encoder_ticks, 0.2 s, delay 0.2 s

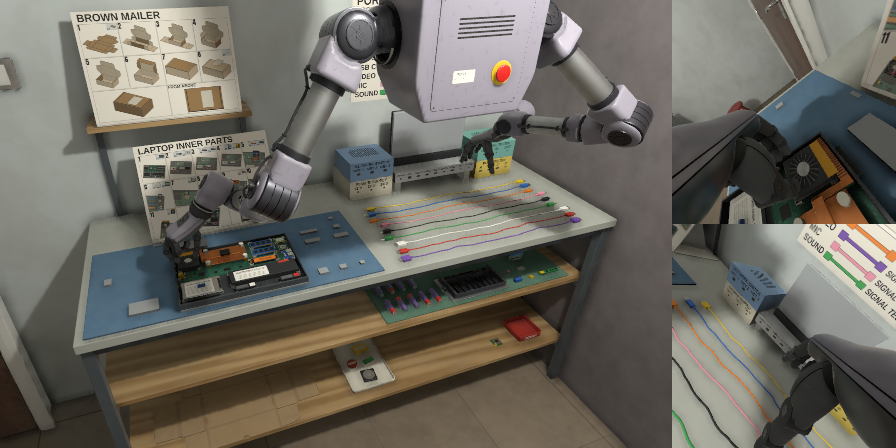R joints -37 43 125 26 -44 13, 320 -370 173, 0 0 -100, 97 25 0, 96, tips 15 -12 123, 26 105 124, 5 106 125, -16 106 122, -40 102 103. L joints -15 32 83 -5 -70 99, 297 596 66, 0 -1 -100, -1 -100 1, 33, tips 15 -23 124, 23 -71 126, 5 -71 126, -11 -40 66, -27 -38 59. Torso joints 628. Base. Camera -858 607 814, 80 -32 -52, -37 -93 0
1626,2542,3471,2341,1544,2199,96,15,-12,123,26,105,124,5,106,125,-16,106,122,-40,102,103,1876,2416,2988,1990,1251,3179,33,15,-23,124,23,-71,126,5,-71,126,-11,-40,66,-27,-38,59,628,0,0,2048

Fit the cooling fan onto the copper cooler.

1626,2542,3471,2341,1544,2199,96,15,-12,123,26,105,124,5,106,125,-16,106,122,-40,102,103,1871,2417,3005,1992,1238,3180,38,15,-19,124,23,-74,126,5,-74,125,-11,-40,66,-27,-38,60,628,0,0,2048
